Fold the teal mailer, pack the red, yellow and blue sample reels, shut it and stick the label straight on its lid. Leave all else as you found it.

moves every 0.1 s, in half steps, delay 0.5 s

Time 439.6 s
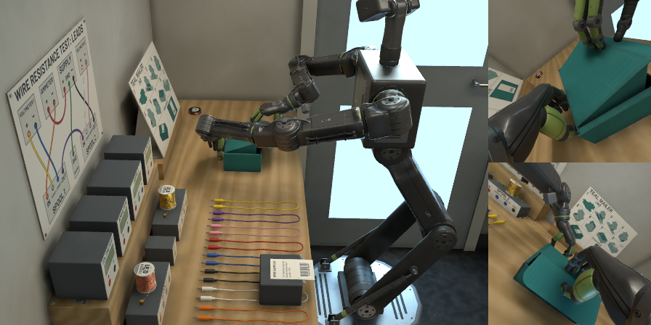C532 R517729685465593497407465494029t515528623i521570625m504573625r488571622l473573609e560699764 L479748677509599513491514401034t515478625i520428625m504429625r487428622l472426609e535693612

Rt500501500 Li500501499
R505498498
R508498496501500496500t500502500
R510492495503498492500t500503500 Li499500500
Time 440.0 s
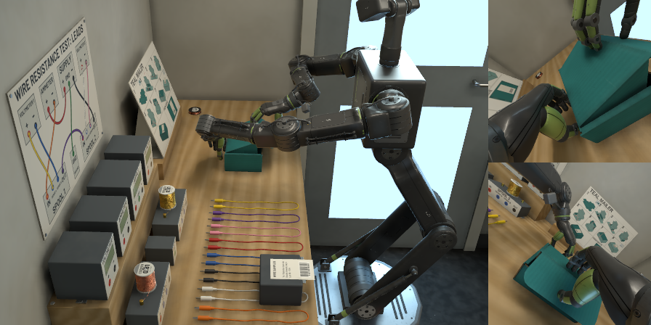C532 R517729685465594497407465494049t515513624i521577625m504576625r487577622l473579609e559699764 L480748677508599513490514401035t515478624i523427626m504428625r487428622l472426609e535693612

R512484496502498488500t500503500i500499500
R510474497502500484500t500503500 Li499500501
R508470496502500484500
hold
R503494497
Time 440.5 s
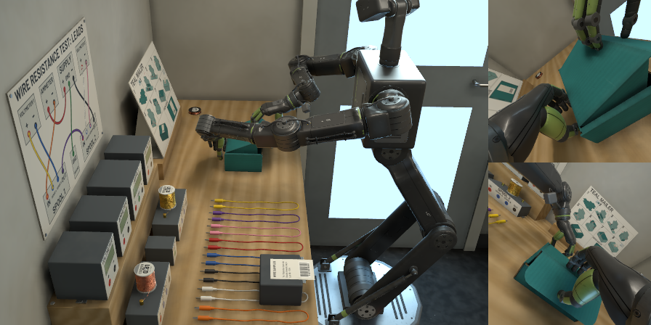C532 R518729685466594498406466494049t515513624i521577625m504577626r487577622l473579609e559699764 L480748677508599513490514401034t515478624i523429625m504428625r487428622l472426609e535693612

hold
hold
R496464499500500494500
R489428500500500489500
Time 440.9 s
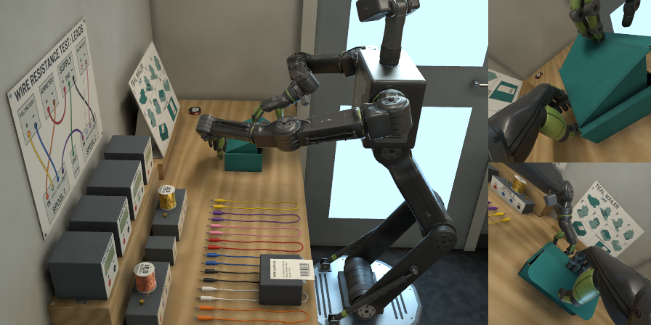C532 R520725685476597499403476493045t515516624i521577625m504577625r487577622l473579609e557695763 L480748677508599513490514401034t515478624i521429626m504428625r487428622l472426609e535693612

R477408498501500490500e476442491
R468406501e479440493
R454408503499500504500
R447418505499500510500
R465450502
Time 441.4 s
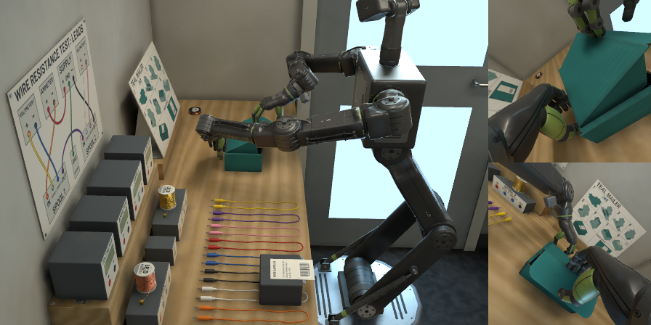C532 R520722685479598499402479493045t515517624i521576625m504577626r487577622l473579609e556693763 L480748677508599513490514401034t515478624i521429626m504428625r487428622l472426609e535693612

hold
hold
hold
hold
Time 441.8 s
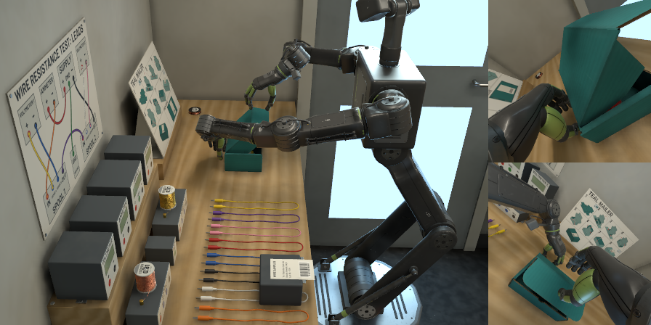C532 R512702685482598499402482493044t515517624i521576625m504576625r487577622l473579609e551682761 L480748677508599513490514401034t515478624i521429626m504428625r487428622l472426609e535693612

R521534501501496503500
R535568502501490504500
R535574502499492508500
R523564500499496508500
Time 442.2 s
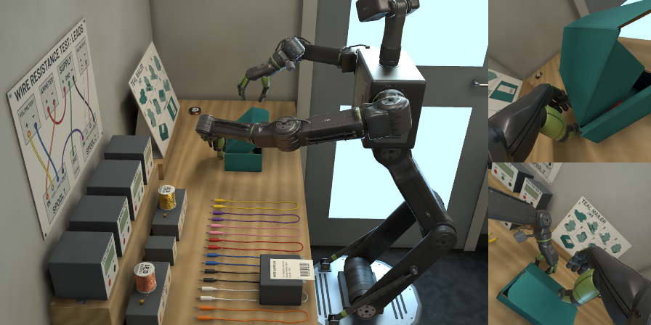C532 R507696686480598498402480493044t515517624i521576625m504576625r487577622l473579609e551679760 L480748677508599513490514401034t515478624i521429626m504428625r487428622l472426609e535693612

R513550498498500506500
R506536496498500506500e513518507
R503532497501500504500
R505530498501500504500
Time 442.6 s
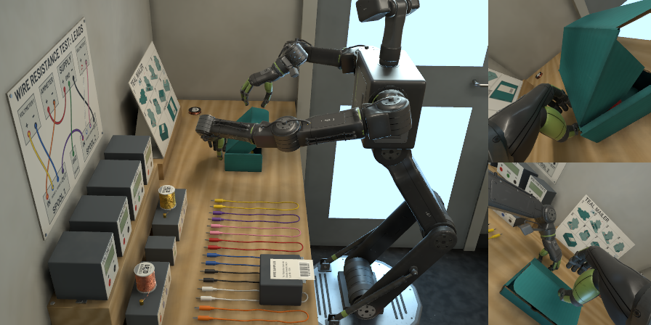C532 R511703686478598498403478489044t515517624i521576625m504576625r487577622l473579609e554683763 L480748677508599513490514401034t515478624i521429626m504428625r487428622l472426609e535693612

R504528499500500506500
R503526499499500508500
R499522497499500508500
R494516498500500506500t500501500
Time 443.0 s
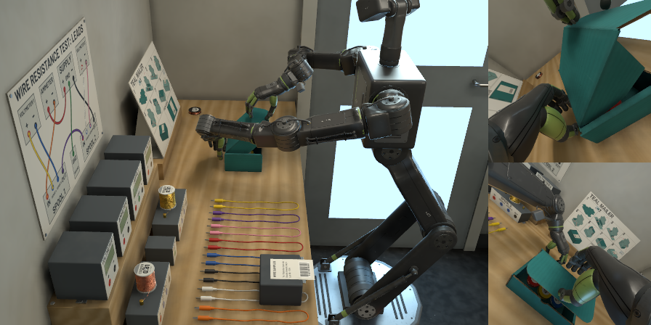C532 R514715686473596497405472488044t515517624i521576625m504576625r487577622l473579609e558691766 L480748677508599513490514401034t515478624i521429626m504428625r487428622l472426609e535693612

R494510498t500502500
hold
Rt500503500
hold
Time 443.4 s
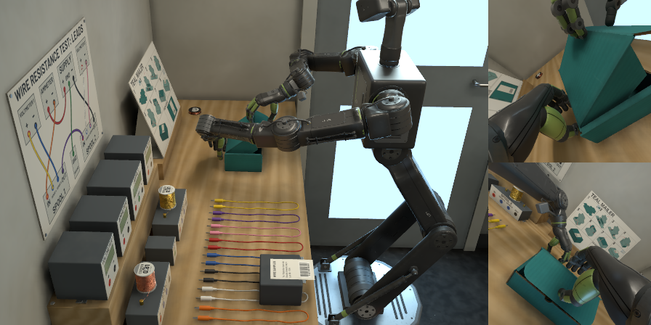C532 R514721687468595496406468488045t515516624i521576625m504576625r487577622l473579609e560695767 L480748677508599513490514401034t515478624i521429626m504428625r487428622l472426609e535693612

R501498498499500502500t500504499
R500502500499502508500
R498508499499502515500t500504499
R494508500498500516500
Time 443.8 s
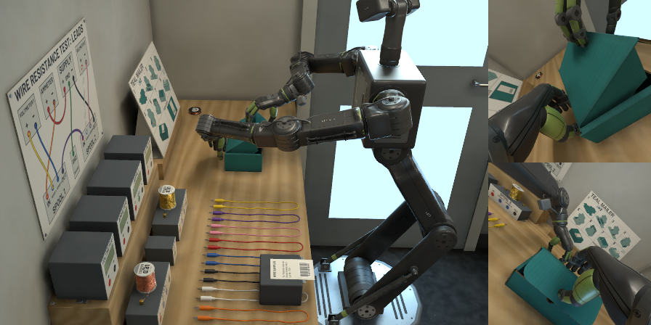C532 R513724686466594496407466488046t515515625i521576625m504576625r487577622l473579609e561697767 L480748677508599513490514401034t515478624i521429626m504428625r487428622l472426609e535693612

R487506500497500514500t500504500
R487506500498500512500
R488506498500500511500 Li500500499
R492508499500500506500
R494512498
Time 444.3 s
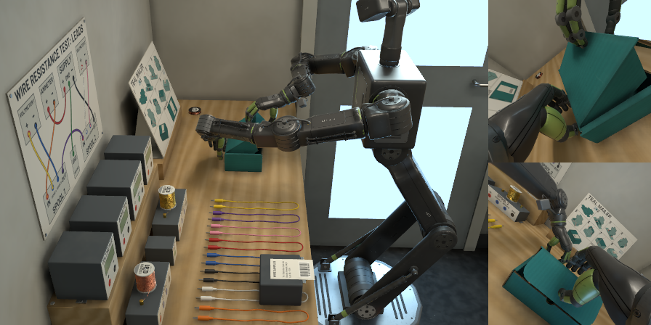C532 R512725687461592496409461490045t515517624i521576625m504576625r487577622l473579609e562698767 L480748677508599513490514401034t515478624i521429626m504428625r487428622l472426609e535693612

R499514497 Li500499500
R503514497
R503514497e500500500
R503512497e500502500 Li500498500
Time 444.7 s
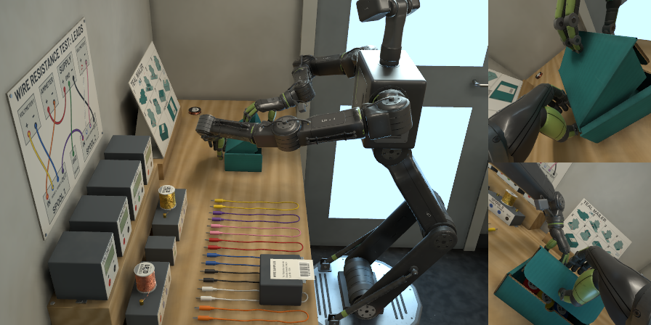C532 R509726687453588495413452490044t515517624i521576625m504576625r487577622l473579609e564701768 L480748677508599513490514401034t515478624i521429626m504428625r487428622l472426609e535693612

R503506499e503504499 Li500498501
Rt500503500e501502498 Li501498501
hold
hold
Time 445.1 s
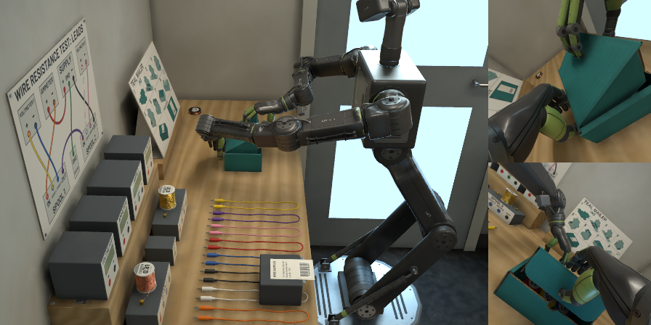C532 R509729687452588495413452490044t515517624i521576625m504576625r487577622l473579609e565703768 L480748677508599513490514401034t515478624i521430625m504428625r487428622l472426609e535693612

R501506496
R503510497
R503508497t500503500
hold
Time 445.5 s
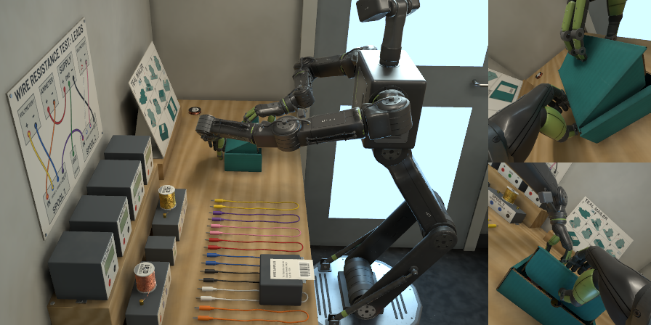C532 R509731687452588495413452490044t515517624i521576625m504576625r487577622l473579609e566703768 L480748677508599513490514401034t515478624i521429626m504428625r487428622l472426609e535693612

hold
Rt500504500
hold
R510500495502500494500
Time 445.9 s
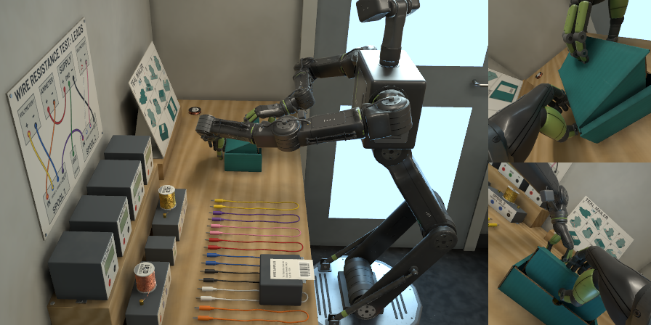C532 R510732687452588495413452490044t515517624i521576625m504576625r487577622l473579609e566703768 L480748677508599513490514401034t515478624i521429626m504428625r487428622l472426609e535693612

R517504493501500490500
R522508493501500490500i501499500
R525512494500500494500t501504500i501498500
R527512497499500496500t500499500i501497500
R525512496502500494500i500497500m500498499 Li500500499
R520512497503500492500t500497500m500497499
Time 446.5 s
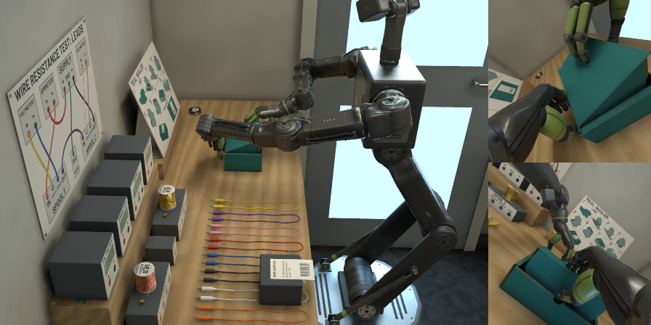C532 R510733687453588495412453490046t515517625i521577625m504577626r487577622l473579609e566704768 L480748677508599513490514401034t515478624i521429626m504428625r487428622l472426609e535693612

R516514497501500492500
R511512498501500492500
R508510496501500490500i499499500
R505510498
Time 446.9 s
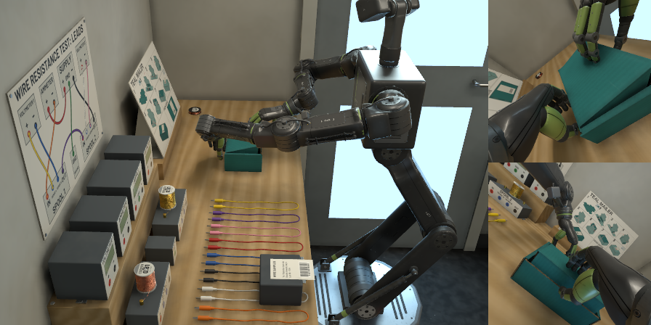C532 R515735686458591495410458490042t515520625i522577626m504578626r487577622l473579609e566705768 L480748677508599513490514401034t515478624i521428626m504428625r487428622l472426609e535693612

R503508499i499500500m500498500e499496502 Li500500501
R503506499
hold
hold
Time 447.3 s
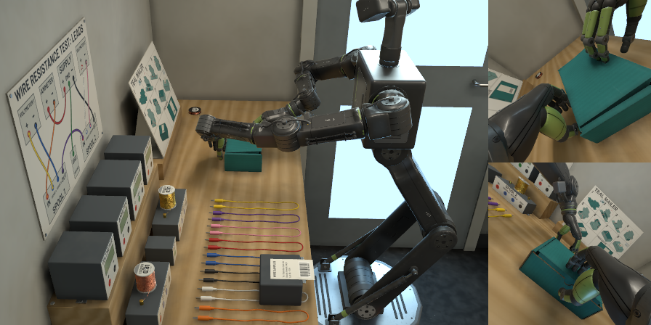C532 R518738686463593496408463490043t515518625i522576626m504577625r487577622l473579609e566706767 L480748677508599513490514401034t515478624i521429625m504428625r487428622l472426609e535693612

Ri501501500
R500496500501498498500t500505500i501494500m500495501r500495500l500494500 L501496490t500495500i500505500m500504500r500505500l500505500
R491480507500492494500 L488486455500496500500
R483464517501484490500t500505500i500494500m500495500r500495500l500494500 L475474421502492501500m500504500
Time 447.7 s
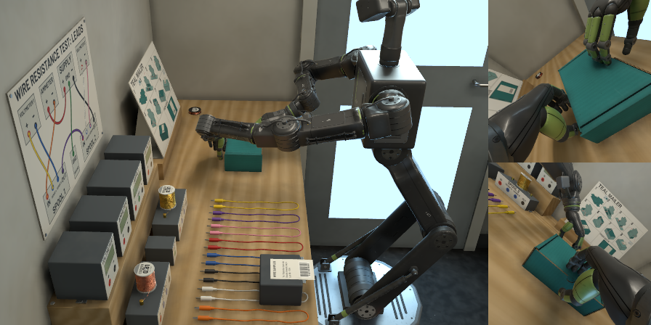C532 R519740686466594496407466490043t515518625i520576626m504576625r487577622l473579609e566706767 L480747677508599513490514401034t515478624i521428626m504428625r487428622l472426609e535693612

R479458524501474490500t500505500i500494500m500494500r500495500l500495500 L484462416508492503500t501495499i500504499m500501500
R476458532502468494500t500505500i500494500m500494500r500495500l500495500 L501452426511492506500t500501500i500501499m500499500
R474458537501464496500t500505500i500494500m500494500r500495500l500495500 L512444432514494509500t501495499i500503499m500501500
R473458539499464496500t500505500i500494500m500494500r500495500l500495500 L513444439514492507500t501491498i500505499m500503499e519494405
R464462540499466496500t500505500i500494500m500494500r500495500l500495500 L517458459509480503500t501489497i500506499
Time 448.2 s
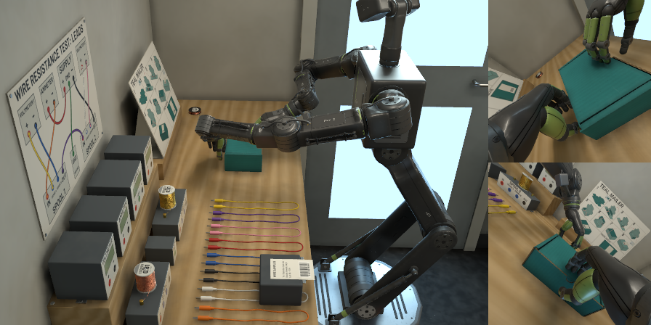C532 R518739687468595496406468487036t515521625i521571626m504572626r487573622l473574609e566704769 L478747674508599513491513401028t515474624i521432626m504431625r487432622l472430609e534693609

R454468545501468496500t500505500i500494500m500494500r500495500l500495500 L523468478506470502500t499505501i500497501m500500501
R452472545501470496500t500505500i500493500m500494500r500495500l500495500 L527474490506466502500m500499501
R450470546501470496500t500505500i500493500m500494500r500495500l500495500 L529472491506464502500
R450470546503470497500t500505499i500493499m500494499r500494500l500495500 L529470489504462501500t500503501
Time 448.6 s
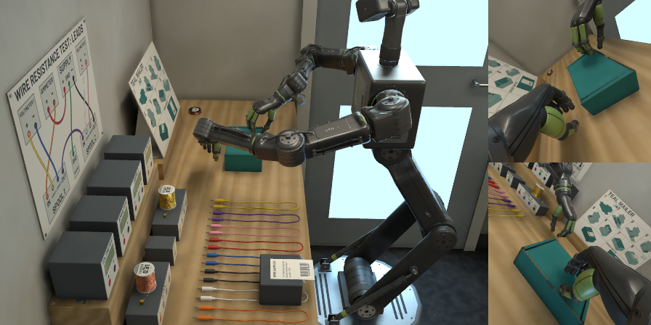C532 R513731694475596492410474465023t515526625i521564626m504566626r488567622l473568609e574691779 L476737657502598520496520402023t515472624i521435625m504432625r487433622l472431609e536693587

R456472540503470499500t500506499m500494499r500494500l500495500 L529470491504462501500
R476480521500480500500t500505500r500494500l500495500 L529470491506464502500
R494492506r500495500l500496500 L529470491506464500500
Rt500504500l500497500 L531470492504464499500
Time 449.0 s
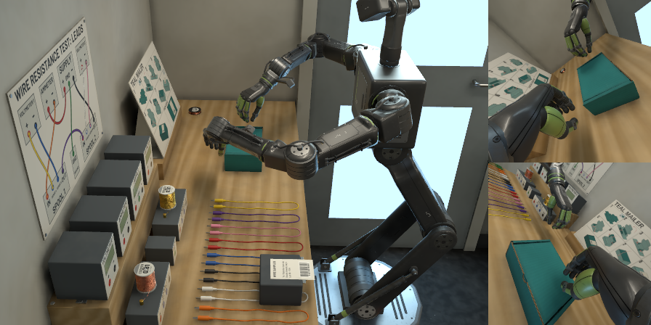C532 R504724703481597487420477444010t515532625i521557626m504558626r488561622l473562609e579681783 L480729652495597525515526405020t515470623i521436625m504434625r487433622l472431609e542692569

Rt500504499i499498500m500499500 L531472492504464501500
Rt501513495i499493497m500497498 L529472491504464501500
Rt502523490i498486494m501494497 L526474486504464501500
Rt502516494i499490496m500496498 L520482462504466506500
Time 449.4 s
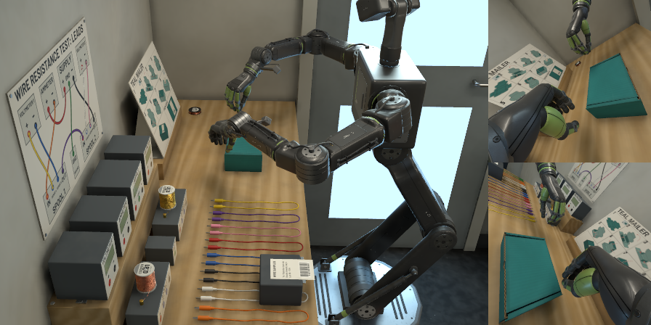C532 R494719711485598485432479429000t515538624i521551625m504551625r487554622l473556609e577679783 L485723650486596526540529413024t515473624i521434625m504434625r487433622l472431609e548686557

Rt501505498i500495498m500499500 L513492434506466508500e543508458
Rt501500499i501497499m500501500 L509496420507468511500
L510498419504468512500
Ri500498499 L509498420504468512500
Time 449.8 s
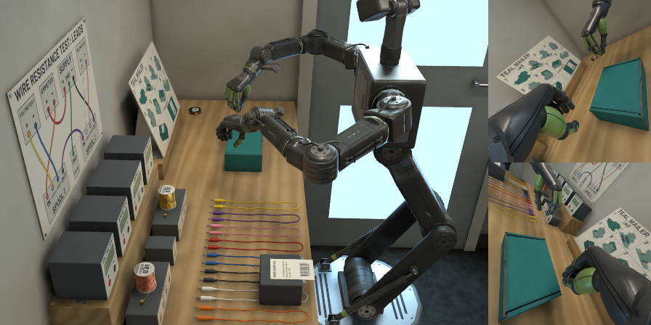C532 R494719711485598485433479429000t515541624i521551626m504549625r487551622l473553609e577679783 L491717648478594524562533429024t515473624i521434625m504434625r487433622l472431609e552683551

Rm500499500 L509498422505468510500
L508498424505468510500
L509498422502468511500
L509500422502468511500
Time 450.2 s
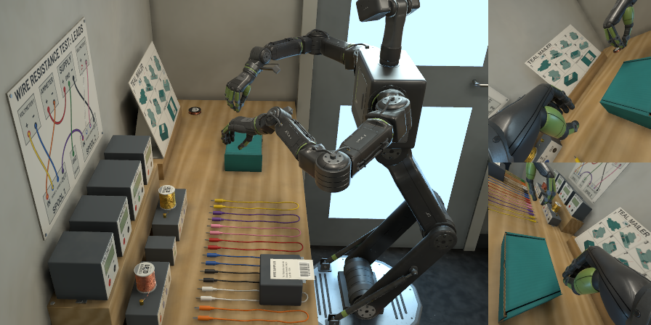C532 R494719711485598485433479429000t514542624i521551626m504549625r487551622l473553609e577679783 L494714636466592521576540448024t515473624i521434625m504434625r487433622l472431609e561685543

L508498424504468512500
L510498425504468512500
L509498429503470510500e536486481
L505498455502482505500
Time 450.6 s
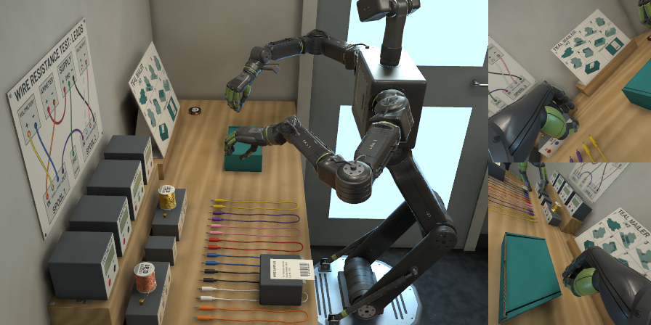C532 R494719711485598485433479429000t515541623i521551625m504549624r487551622l473553609e576679782 L495714619454588515582548469024t515473624i521434625m504434625r487433622l472431609e573687535

hold
hold
hold
Ri500497499
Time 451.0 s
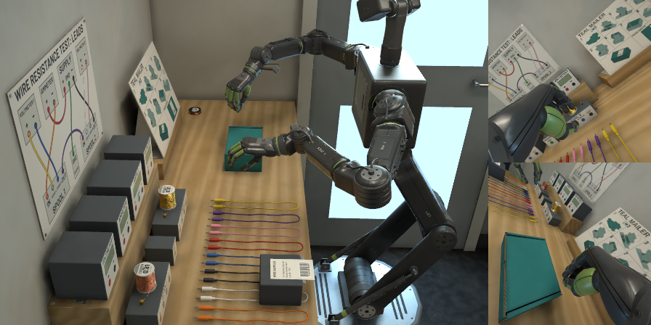C532 R494719711485598485433479429000t515541623i521551625m504549624r487551622l473553609e576679782 L496714601444582505582557491024t515473624i521434625m504434625r487433622l472431609e583687530

hold
L501500503
R504496501
hold
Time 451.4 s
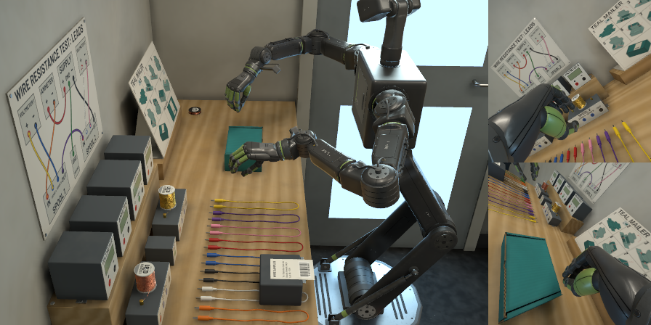C532 R494719711485598485433479429000t515541623i521551625m504549624r487551622l473553609e576679782 L497713596442581502581559498024t515473624i521434625m504434625r487433622l472431609e586685529

hold
hold
B499502500
B495506500
Rt501503500i499497499 B489512500
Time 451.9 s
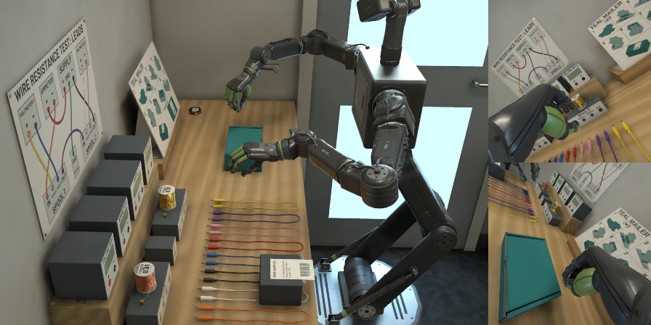C532 R494719711485598485433479429000t515541623i522551625m504549624r487551622l473553609e576679783 L496714596442581502581558498024t515473624i521434625m504434625r487433622l472431609e586685529

B483519500
B477526500
B472531499
B467537499
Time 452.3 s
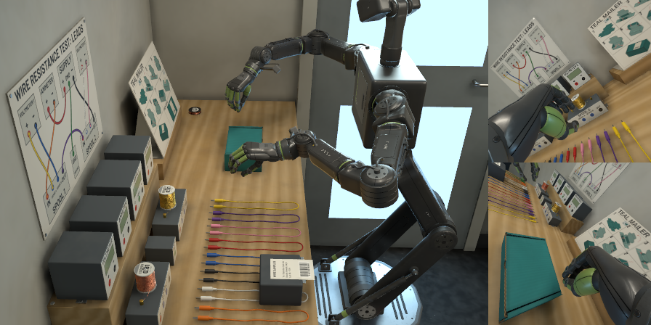C532 R495719711485598485433479429000t515541623i522551625m504549624r487551622l473553609e577679782 L496714596442581501581558498024t515473624i521434625m504434625r487433622l472431609e586685529

B463541499
Ri500497499 B461544500
R501498498t500503499 B458547500
B456550499
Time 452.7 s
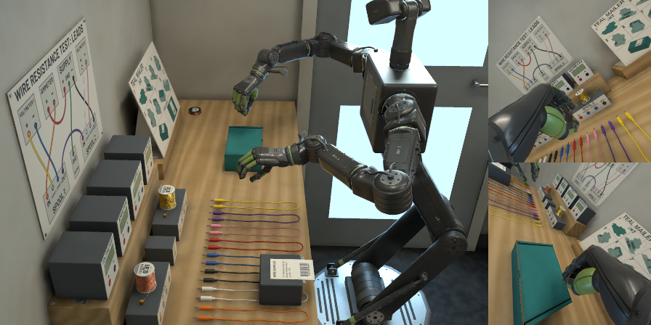C532 R503719702485598485433479429000t515541624i521551625m504549625r487551622l473553609e584679775 L505714586442581501581558498024t515473624i521434625m504434625r487433622l472431609e593685521

B455551499
B454552500
B454552500
B455551499
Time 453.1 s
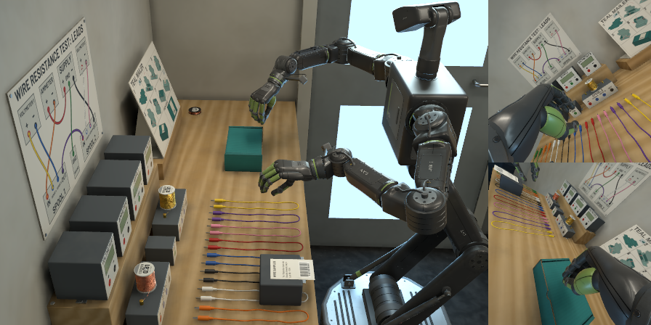C532 R519719683485598485433479429000t515541624i521551626m504549625r487551622l473553609e599679757 L521714568442581501581558498024t515473624i521434625m504434625r487433622l472431609e608685503

B457549499
B460545499
B463541500
B467537500
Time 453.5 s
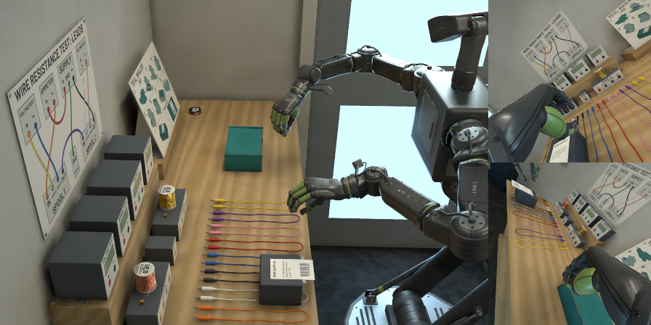C532 R536719663485598485432479429000t515542624i521551626m504549625r487551622l473553609e618679734 L537714548442581502581558498024t515473624i521434625m504434625r487433622l472431609e626685480

B471532499
B476526499
B482520500
B488515500
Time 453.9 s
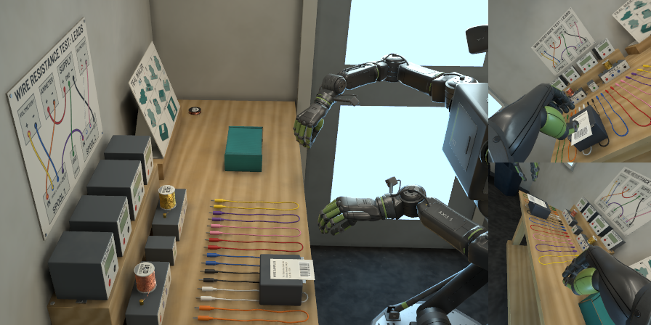C532 R556718639485598485432479430000t515542624i521551626m504549625r487551622l473553609e636679712 L557714523442581502581558498024t515473624i521434625m504434625r487433622l472431609e644685458

B494507500
hold
hold
hold
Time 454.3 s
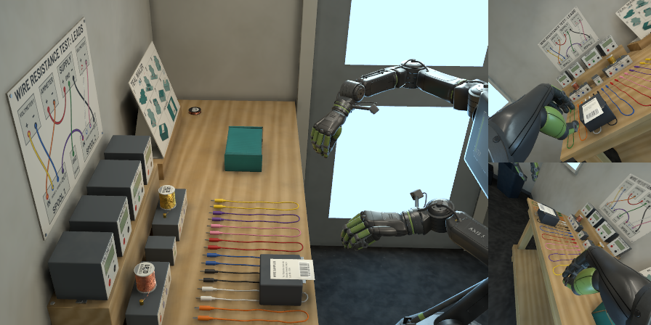C532 R568718625485598485432479430000t515542624i521551626m504549625r487551622l473553609e649679697 L569714510442581502581559498024t515473624i521434625m504434625r487433622l472431609e656685444

hold
hold
hold
hold
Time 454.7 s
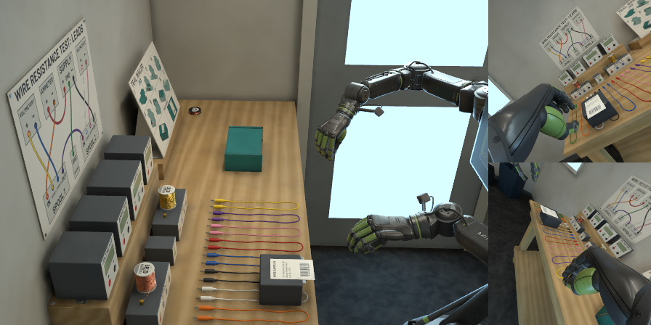C532 R570719622485598485432479430000t515542624i521551626m504549625r487551622l473553609e653679693 L571714507442581502581558498024t515473624i521434625m504434625r487433622l472431609e659685440

hold
hold
hold
L488520504500500513500
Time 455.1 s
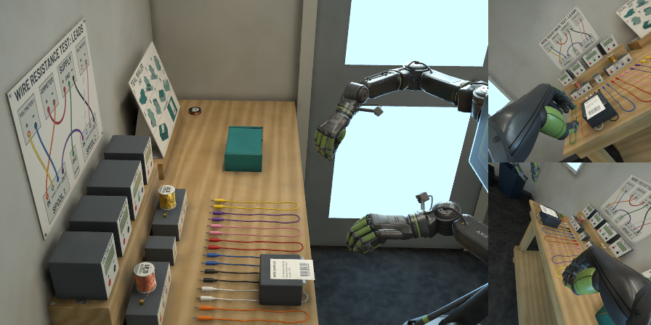C532 R570719623485598485432479430000t515542624i521551626m504549625r487551622l473553609e652679694 L571714507442581502581558498024t515473624i521434625m504434625r487433622l472431609e660685440

L475544510500500523500
L469556515501500528500
L469554515500500530500
L472554513502500530500
